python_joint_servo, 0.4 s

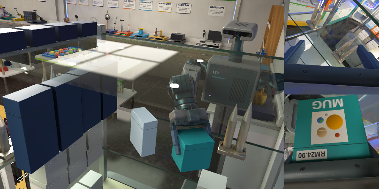R joints 89 -10 28 20 -78 -27, 915 -22 67, 52 43 -73, -64 77 0, 95. L joints 35 103 101 -113 67 65, 505 695 274, 81 47 -36, 59 -69 42, 110. Torso joints 937. Camera 1505 61 486, -84 -38 -40, -43 90 5
right.servo_j([1.552, -0.171, 0.486, 0.350, -1.370, -0.470])
right.gripper.move(0.095)
left.servo_j([0.617, 1.797, 1.755, -1.977, 1.169, 1.139])
left.gripper.move(0.110)
torso.move(0.937)

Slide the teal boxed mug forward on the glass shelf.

right.servo_j([1.566, -0.170, 0.476, 0.351, -1.373, -0.468])
right.gripper.move(0.084)
left.servo_j([0.619, 1.796, 1.756, -1.978, 1.170, 1.138])
